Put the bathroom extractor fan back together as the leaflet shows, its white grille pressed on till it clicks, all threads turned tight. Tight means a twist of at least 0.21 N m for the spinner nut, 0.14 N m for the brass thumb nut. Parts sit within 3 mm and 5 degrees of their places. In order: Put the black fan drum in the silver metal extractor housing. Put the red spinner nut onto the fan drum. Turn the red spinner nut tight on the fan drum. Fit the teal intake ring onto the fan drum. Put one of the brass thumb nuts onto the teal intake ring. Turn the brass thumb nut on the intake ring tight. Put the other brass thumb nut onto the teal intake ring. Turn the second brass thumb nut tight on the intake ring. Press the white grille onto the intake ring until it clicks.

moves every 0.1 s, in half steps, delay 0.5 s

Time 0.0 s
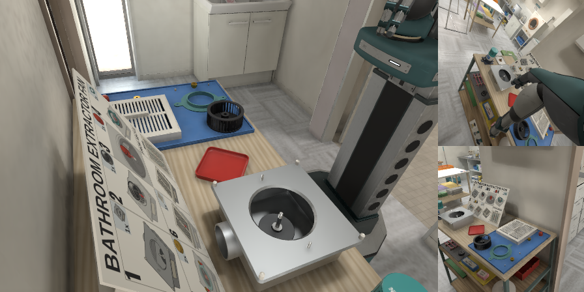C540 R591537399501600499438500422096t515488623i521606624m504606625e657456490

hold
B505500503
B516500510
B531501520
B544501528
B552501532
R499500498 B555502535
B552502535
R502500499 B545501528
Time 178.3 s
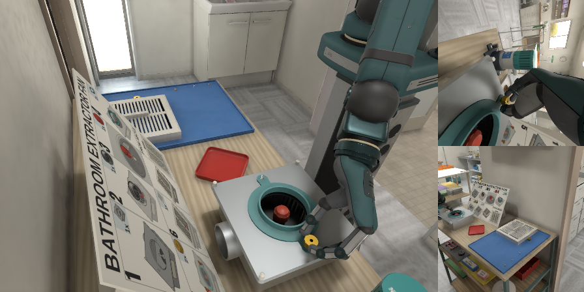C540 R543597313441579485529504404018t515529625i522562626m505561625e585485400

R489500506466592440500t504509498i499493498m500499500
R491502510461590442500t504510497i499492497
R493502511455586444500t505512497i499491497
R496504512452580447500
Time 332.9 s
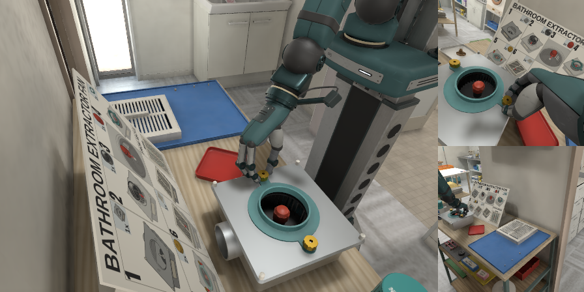C540 R527598351514596476412501452021t512528624i520565625m504562624e575475417

R506500498515460526500
R504500499507478514500
hold
hold
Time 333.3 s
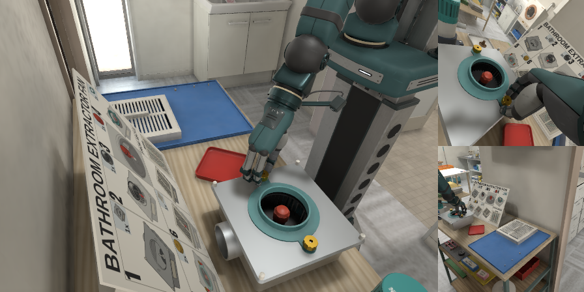C540 R527598351498600499438498422027t514526624i521568625m504567625e576475417

Rt501506500i501495500m500495500
hold
Rt501506500i500495500m500495500
Rt500500499i500495500m500495500
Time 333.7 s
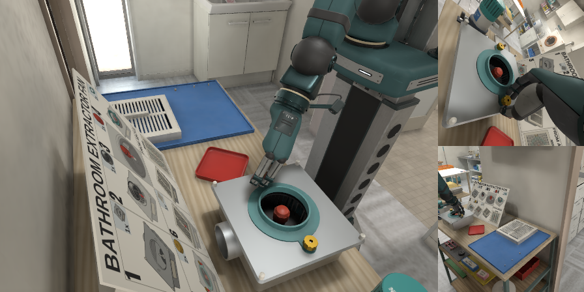C540 R527598350477597507465499406027t514526625i521568625m504567625e577475416

Rt500499500i500495500m500495500
Ri500500499m500495500
Rm500495500
Ri500501500m500497500
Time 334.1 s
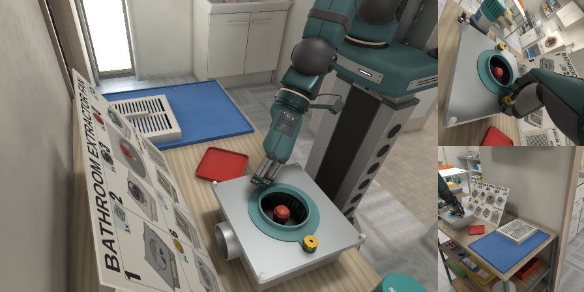C540 R527598350477597507465499406018t515530625i521564625m504563625e577475416

Rt501508498i500494499m500498498
Rt501512497i499491498m500497498
Rt501512497i499491498m500497498
R500498500498506494500t501514496i499491497m501496498
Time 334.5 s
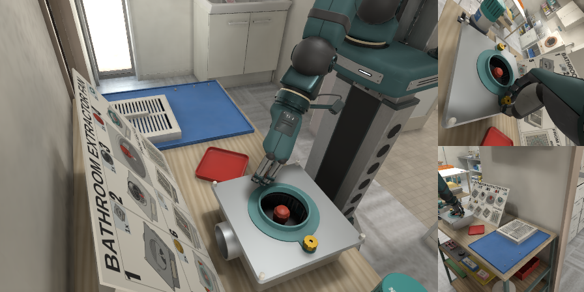C540 R527598350477597507465499406016t515528625i521562625m504557626e577475416

R498498501497514491500t502515495i499489496m501495497
R498498501493520486500
R499498503490526484500m500495498
R497498503490528482500t503516495
R497498503488528483500t504518495i500488496
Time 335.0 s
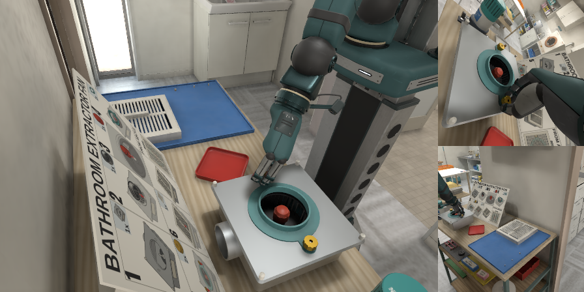C540 R527598350478597507464499407013t515531624i521561626m504556625e577475416

R497498503488528483500t506520493i500486495m500493496
R497500503488528483500t507521493m500492496
R498500505486528484500t508521493
R498498505487528486500t509521493m501493497
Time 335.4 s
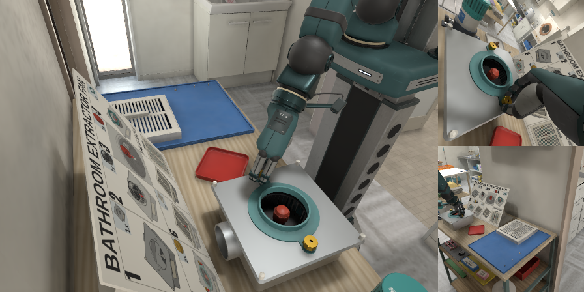C540 R527598350490599504449498414012t513531624i521560625m504557625e577475416

R497500503487528486500
R498500505485530486500
R498500505485528486500
R498500505485528486500
